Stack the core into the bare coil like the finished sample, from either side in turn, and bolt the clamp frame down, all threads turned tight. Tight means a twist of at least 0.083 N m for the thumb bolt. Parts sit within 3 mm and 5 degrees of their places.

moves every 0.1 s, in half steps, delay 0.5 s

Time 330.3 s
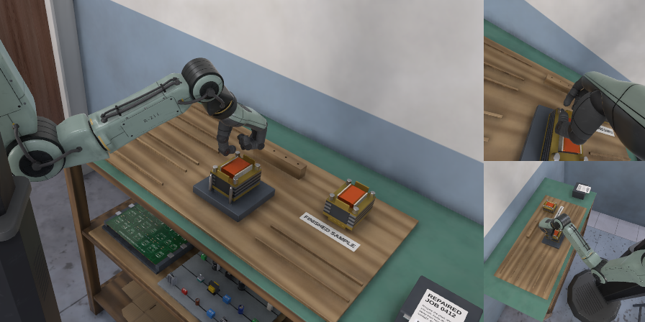C536 R513659476500600500583500555006t522538628i524574630m508552589r487549580e415627423

R543500492
R557502511i499501501
R537500523i498505503
R495500528
R466502513t499505498
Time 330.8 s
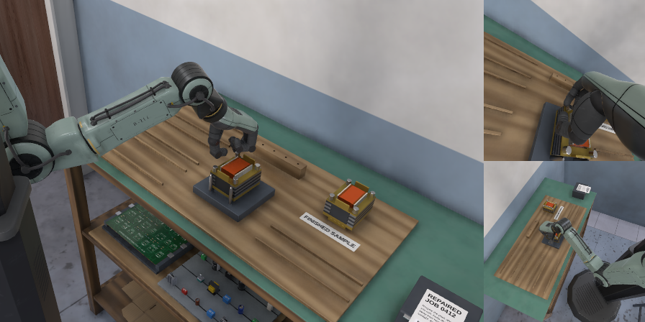C536 R508661476500600500583499556006t522538628i524575631m508552589r487549580e410628422

R455504487
R480502466
R514498461t500499500
R540498489t500499500
R558500513i499499499
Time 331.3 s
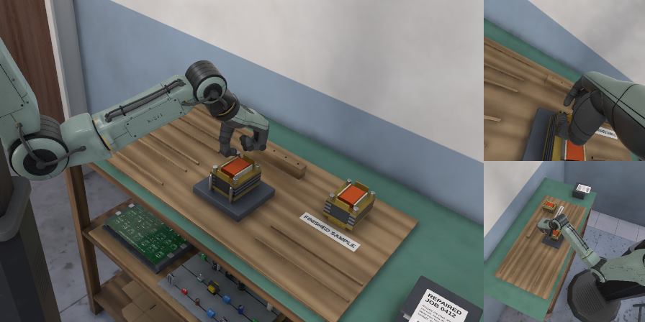C536 R514661478500600500583500555010t522535630i524575631m508552589r487549580e416626425

R540496524
R495500528
R466502513t500505498
R453504488t502505497
R478502467t501502499
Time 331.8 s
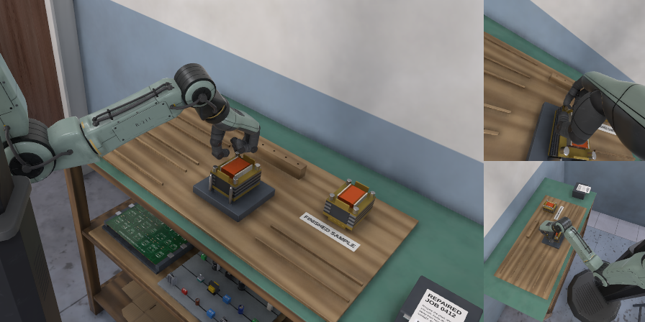C536 R510661476500600500582500557005t522538629i525572630m508552589r487549580e413627423

R513498463
R542500488t500499501
R558504513i499501501
R540498524
R497498528
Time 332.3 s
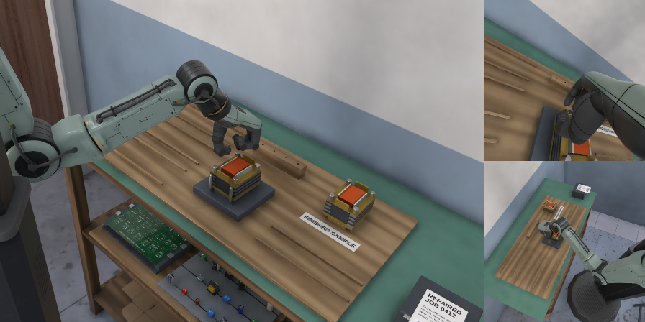C536 R509661478500600500583500555006t522538628i524574630m508552589r487549580e411628423

R468502511t499505497
R455504487t500506497
R476502467t500502499
R511498464
R540500489t500499500
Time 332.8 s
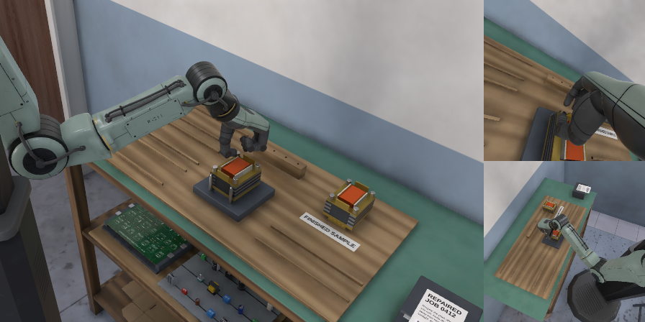C536 R515661478500600500583500556011t523533631i524575630m508552589r487549580e417626425

R559502511i499499500
R540498524i498503502
R496500530t500501500
R467504515t500505498
R456504489
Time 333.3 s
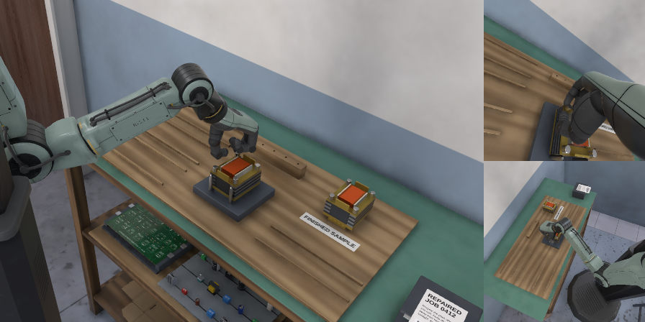C536 R509661476500600501583499556006t522539628i525576630m508552589r487549580e411628422

R478502467
R510498462t500499500
R540500489t500499500
R559500511
R539498522
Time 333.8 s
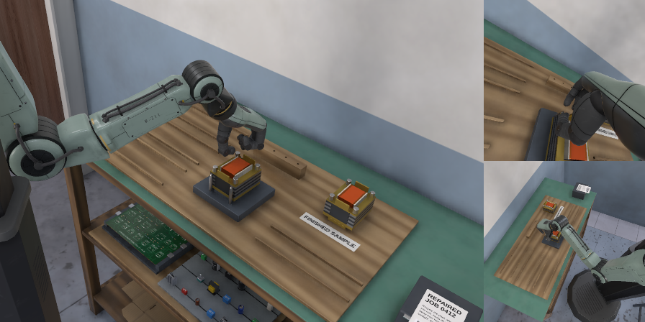C536 R512661479500600500583500555007t522537629i524574630m508552589r487549580e414627424

R496500530
R467504515t499505498
R454504490t501505498
R476502467t501502499
R513500463t501500500
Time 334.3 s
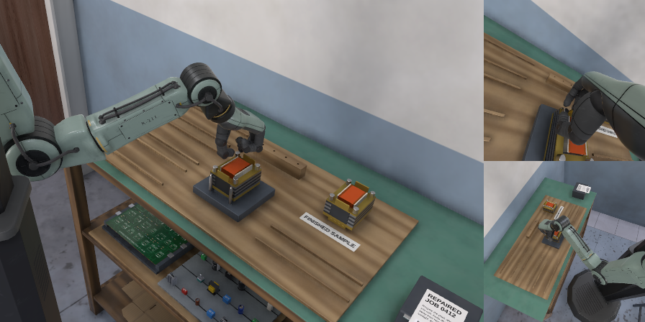C536 R515661477501600500583500556008t522536629i524574630m508552589r487549580e416627424

R542500488t500499500
R557502511
R539500522i498505503
R497500528
R468504513t499505498
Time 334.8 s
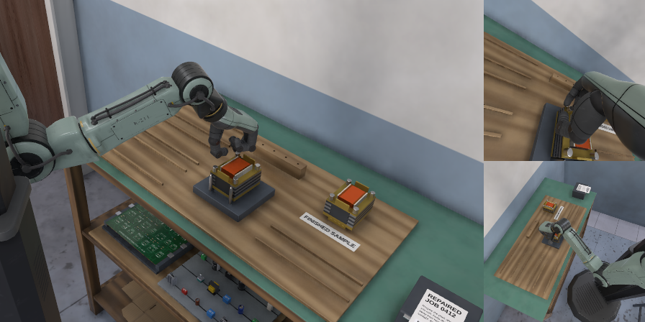C536 R509661476501600500583499555006t522539628i524574630m508552589r487549580e410628422

R454504490i500499500
R477502469
R511498464t501500500
R540500489t500499500
R559500511i499500499
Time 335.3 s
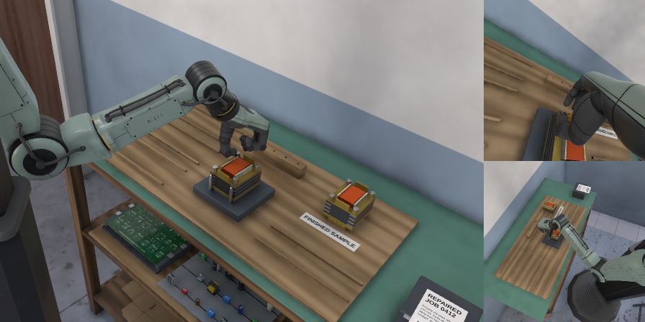C536 R514661478500600500583500555010t521535630i524575631m508552589r487549580e416626425

R539498522
R496500530
R467504515t500505498
R453504488t502505498
R476502467t501502499
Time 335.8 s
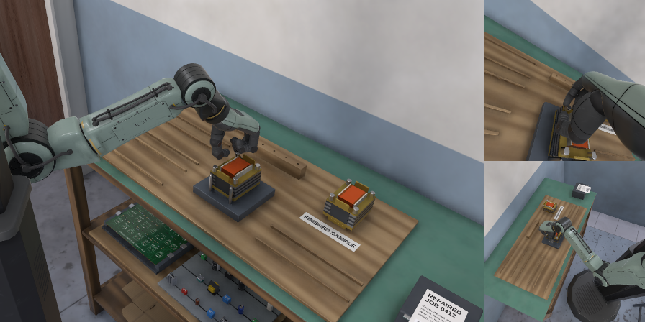C536 R511661476500600500582500557005t522539628i525572629m508552589r487549580e413627423

R513498463
R543500490t500499500
R558504513i499500501
R540498524i498504503
R500500531
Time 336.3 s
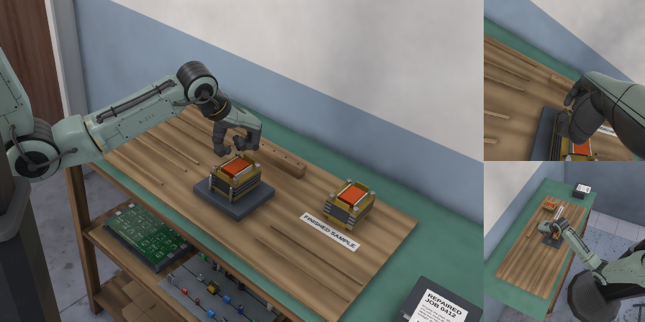C536 R509661478500600500583500555006t522538628i524575630m508552589r487549580e411628423

R492502531t499505498
Rt501506497
hold
Rt500500499
Rt500499501
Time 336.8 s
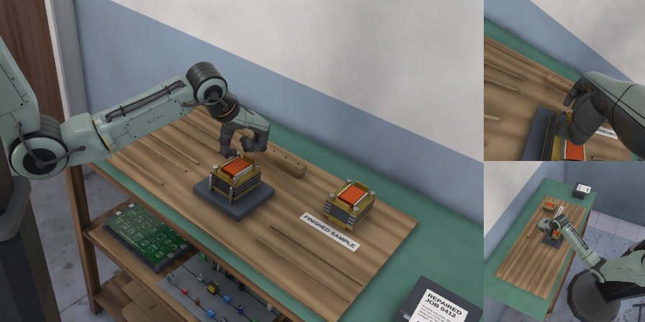C536 R515661477500600499583500556010t523534630i524574630m508552589r487549580e417626425

hold
R498500501
R498500501
hold
hold
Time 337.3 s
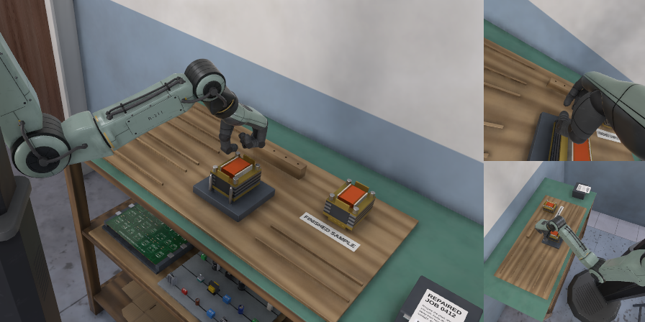C536 R514661482500600500583500555005t522540628i524575631m508552589r487549580e416626425

R474500480
R454500463
R476500459
R511500466
R543502490
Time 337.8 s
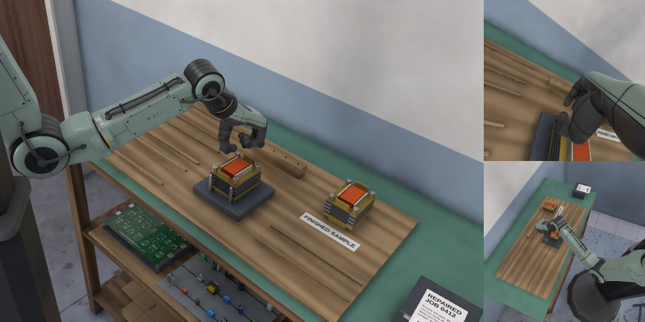C536 R514661481500600500583500555006t522538629i524575631m508552589r487549580e416626425

R559502513
R539500522
R497500526
R465502510t499504498
R453502486t501505498
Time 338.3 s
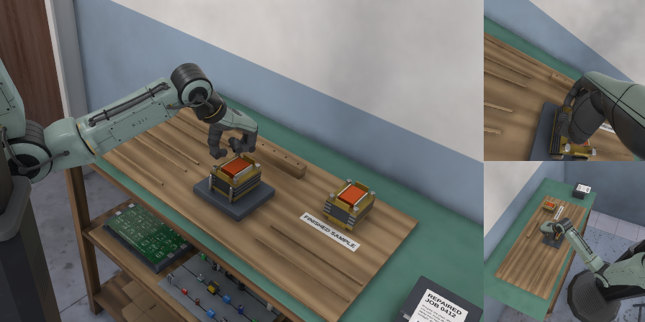C536 R508661475500600501583499556006t522538629i525574630m508552589r487549580e410628422

R476500467t500501499
R513500463
R542500488
R559502511
R541500522
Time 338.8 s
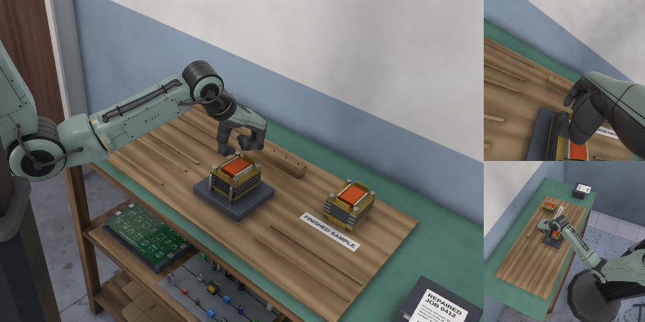C536 R512661478500600500583500555007t522537629i524575631m508552589r487549580e414627424

R499500527i499503501
R467502509
R453502486t501504499
R477500469t501501500
R513500465
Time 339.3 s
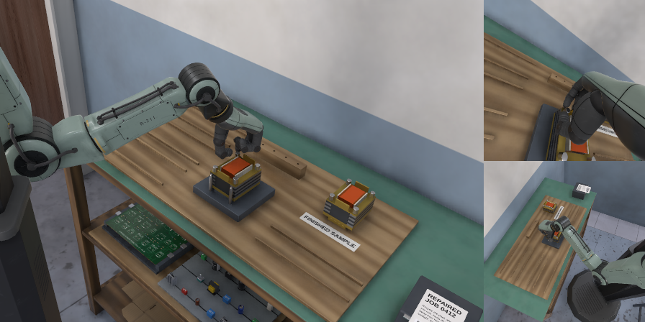C536 R514661477501600499583500556005t522538628i524572630m508552589r487549580e415627424

R542500488
R559502511i499500501
R541500522i498504503
R499500527i499503501
R465502510t499504498i500501500
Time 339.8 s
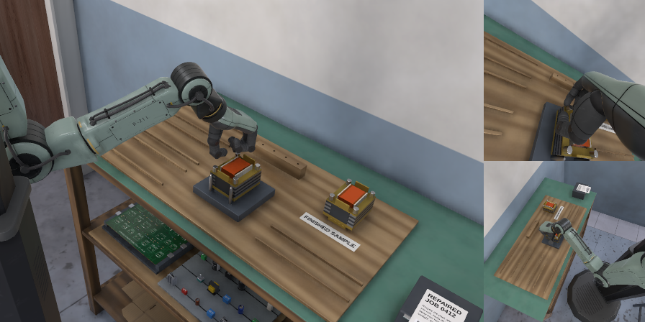C536 R508661476501600500583499556006t522538629i524575631m508552589r487549580e410628422

R453502486t500504498
R476500467
R513500465t501500500
R543500490t501499500
R559502513t500499500
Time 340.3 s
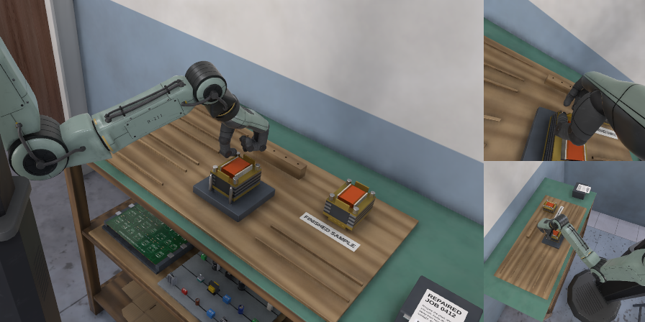C536 R514661478500600500583500555010t522535630i524575631m508552589r487549580e416627424

R540500524
R497500528
R466502511t500504499
R453502486t501504498
R478500467t501501500
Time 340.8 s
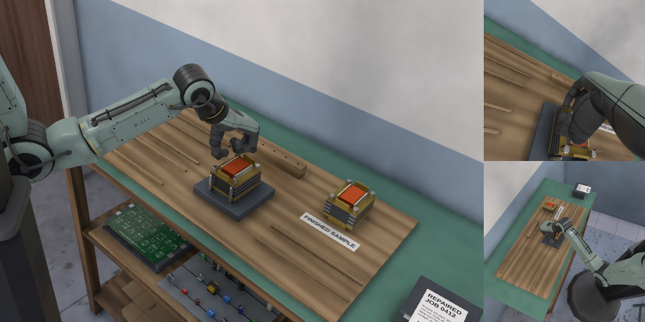C536 R510661476500600500582500557004t523538628i525571628m508552589r487549580e412627423

R513500463
R542500488
R559502513
R542500524
R499500527
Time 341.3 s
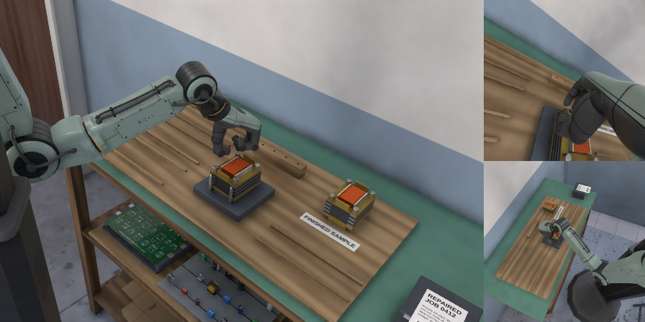C536 R509661477500600500583500555007t522538629i524575631m508552589r487549580e411628422

R465502510t499505498
R452502484t501505498
R476500467t500501499
R511500466
R543500490
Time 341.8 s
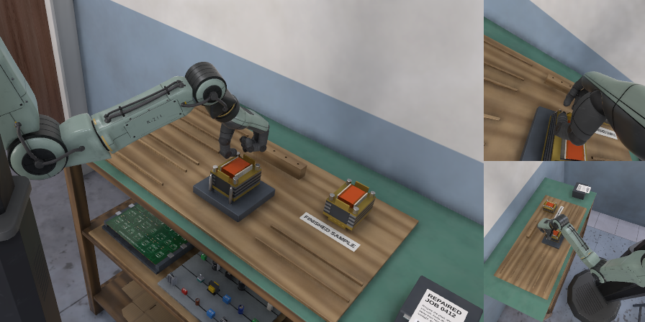C536 R515661477500600500583500556011t523534630i524574631m508552589r487549580e416626424

R559502513
R539498522
R497500528
R466502511t500504499
R453502486t502504499
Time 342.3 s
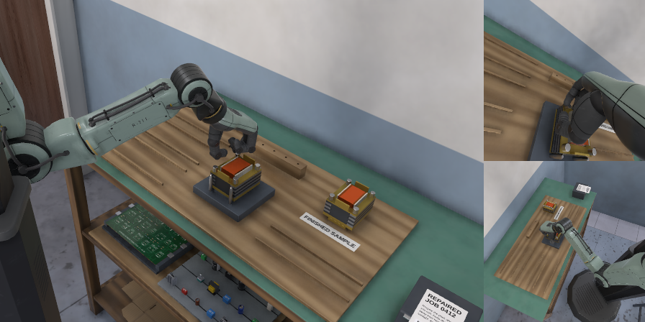C536 R508661475500600501583499556006t522538628i525575630m508552589r487549580e410628422

R476500467t501501500
R513498465
R545500490
R559502513
R540498524
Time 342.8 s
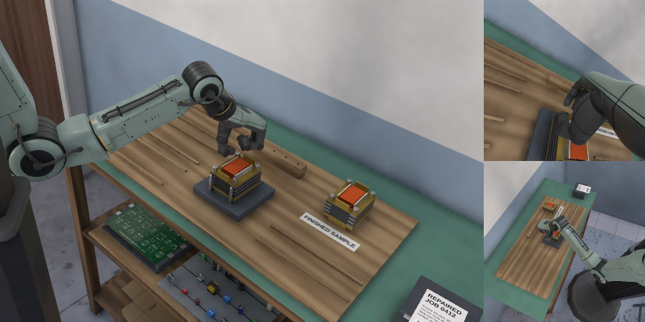C536 R512661478500600500583500555008t522537629i524575631m508552589r487549580e413627424

R499498527
R465502510t500505498
R450502485
R476500467
R513500465t499500500
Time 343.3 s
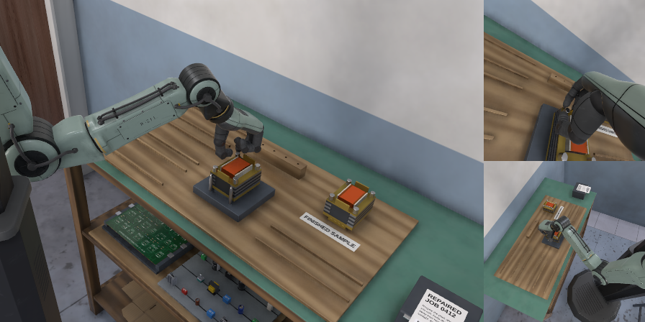C536 R511662477500600500582500557004t523538629i525570628m508552589r487549580e415627424

R543500490t500499500
R559502513
R540498524
R502498531
R493502527t500504499
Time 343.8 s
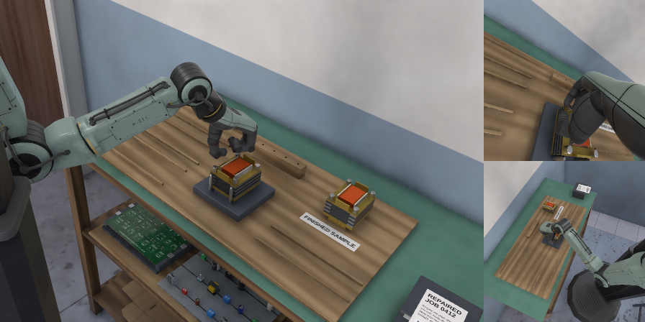C536 R508661475501600500583499555006t522539628i524575631m508552589r487549580e410628422

R495502520t501505498
R499502511
R501500502t500501500
Rt500499500
hold
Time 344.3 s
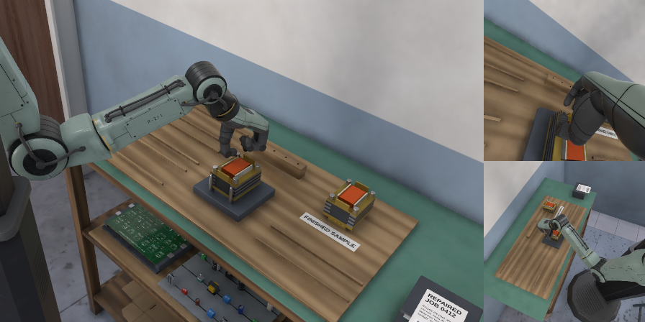C536 R515661478500600500583500556010t522534630i524575631m508552589r487549580e416626425

R485500492
R462502475
R467500461
R496498455
R529500476
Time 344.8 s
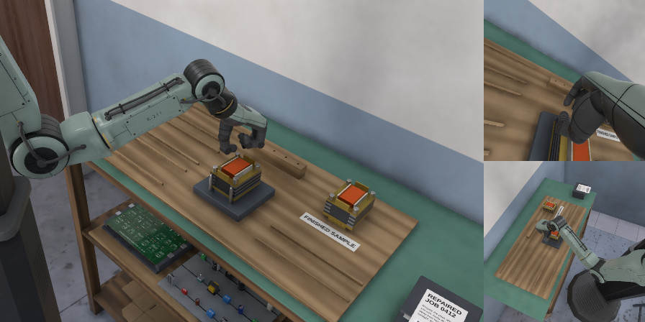C536 R514661481500600500583500555006t522539629i524575631m508552589r487549580e416626425

R557502503
R555500518
R523496525500504500500
R479500520
R454502500t501504498
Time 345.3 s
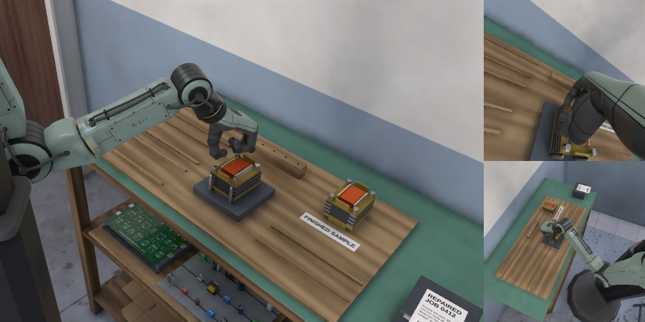C536 R508661475500600501583499556007t522538628i525576631m508552589r487549580e410628421

R460502476
R494500462
R529500476
R556500501
R553498521
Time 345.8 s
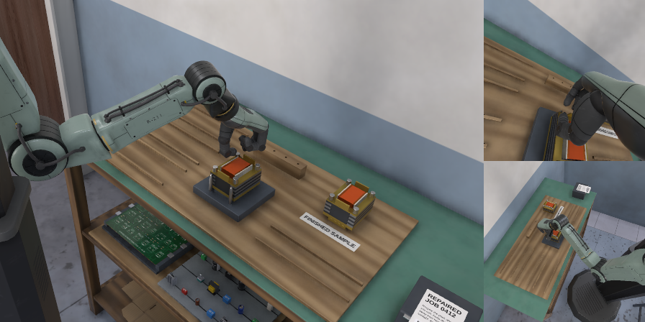C536 R514661478500600500583500555010t521535630i524575631m508552589r487549580e415627424

R526496526i498507503
R482500517
R455502496
R460502476
R494500464i500499500
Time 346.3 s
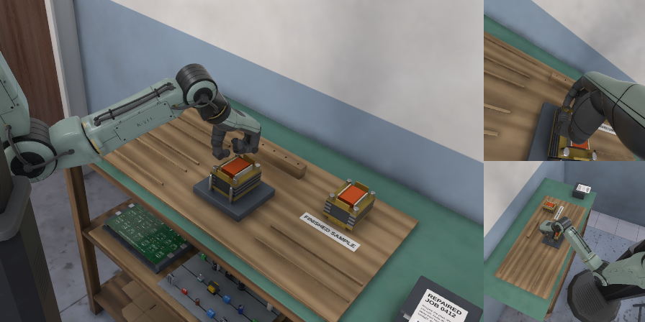C536 R510662476500600500582500557004t522538628i526570628m508552589r487549580e414627423

R529500477
R556500501
R553498519
R526496526i498509504
R482500517i499503501
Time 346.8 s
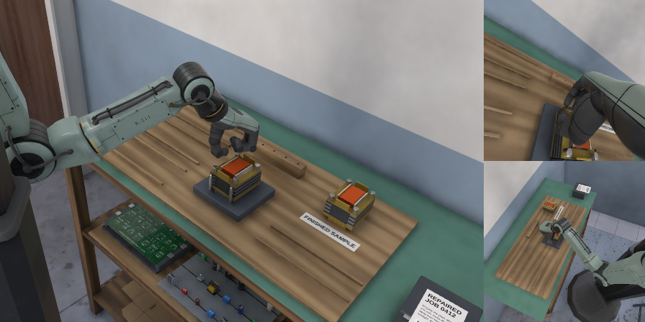C536 R508661476500600500583500555007t522538628i524575631m508552589r487549580e410628422

R456502498i500501500
R460502476
R492500463
R529500476i500499500
R556500501
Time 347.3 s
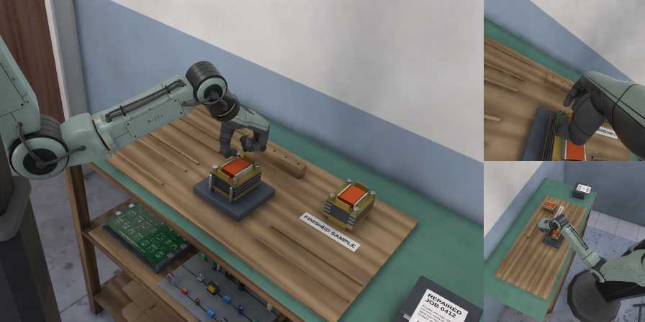C536 R515661478500600500583501555010t521535630i524574631m508552589r487549580e416626425

R553498521
R526496526i498509504
R482500517i499503501
R456502498
R460502476
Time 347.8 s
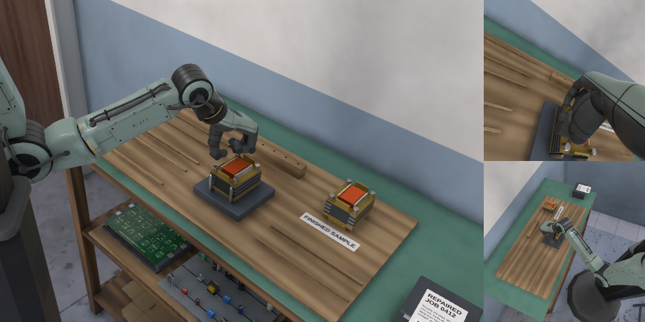C536 R509661475500600500583500556005t522538628i525572629m508552589r487549580e411628422

R494500462i500499500
R529500476
R556502501
R553498519
R526494526i498509504
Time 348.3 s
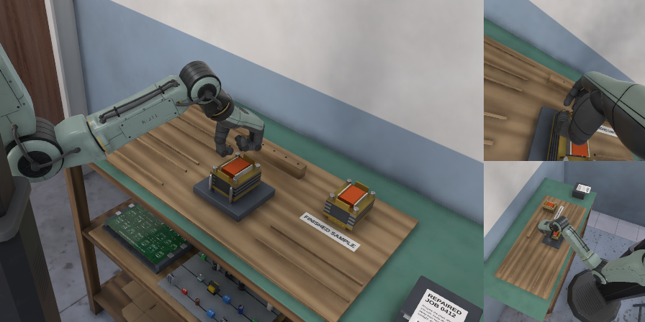C536 R510661478500600500584500555007t522538628i524575631m508552589r487549580e412627423

R484500517i499503501
R456502498i500501500
R460502476
R494500462
R529500476
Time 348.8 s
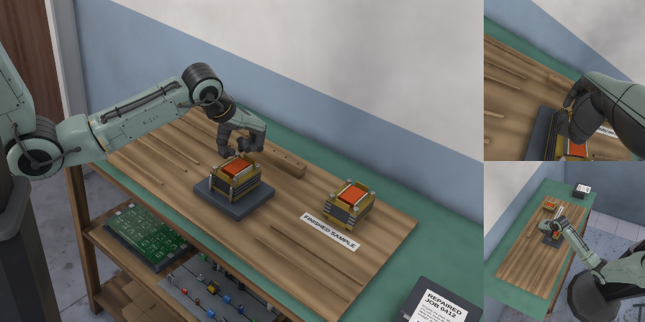C536 R514661477500600499583500556007t522536629i524572630m508552589r487549580e416627424

R556500501
R553498521
R526496526i498508504
R482500517i499502501
R456502498
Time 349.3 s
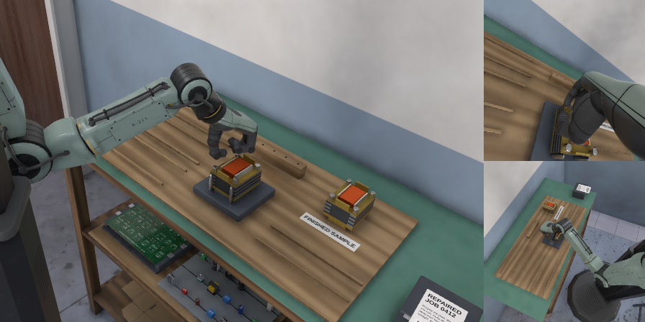C536 R508661475500600501583499556006t522538628i525575631m508552589r487549580e410628421

R460502476
R494500462
R529500476
R556500501
R553498519
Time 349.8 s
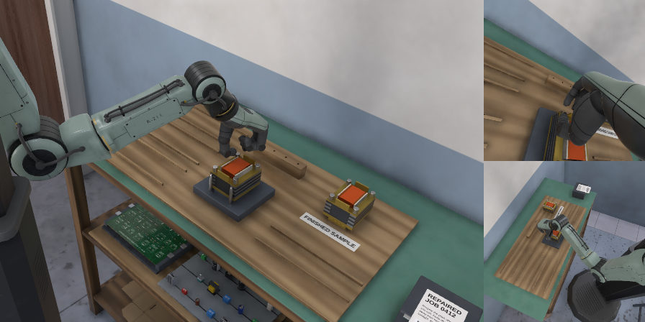C536 R513661478500600500583500555008t522537629i524575631m508552589r487549580e415627424

R526496526i498508504
R482500517
R456502498
R460502476i500500499
R494500462
